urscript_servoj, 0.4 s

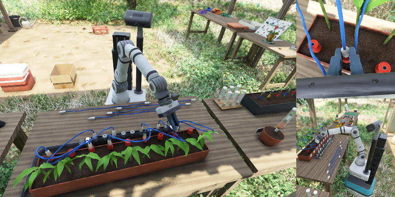R joints -32 17 85 9 33 -13, 630 371 155, 56 44 -70, 63 -78 1, 12. Torso joints 186. Base. Camera 1111 208 726, -77 3 -64, -2 100 6
servoj([-0.5500, 0.2919, 1.4824, 0.1512, 0.5768, -0.2255])
rq_move(227)
set_torso([0.186])
set_base([0.000, 0.000, 0.0000])

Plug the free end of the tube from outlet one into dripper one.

servoj([-0.5508, 0.3226, 1.4928, 0.1499, 0.5665, -0.2270])
rq_move(254)
set_base([0.000, 0.000, 0.0003])
